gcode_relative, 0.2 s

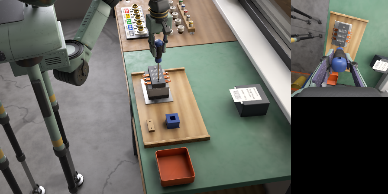R 565 -109 271, 0 0 -100, 100 5 0, 31. Base. Camera 219 -1094 1012, 20 69 -69, 96 -30 -1

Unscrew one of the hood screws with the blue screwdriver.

G91 G1 X2.1 Y-1.7 Z0.1 A0.0 B0.0 C23.7 S21.6
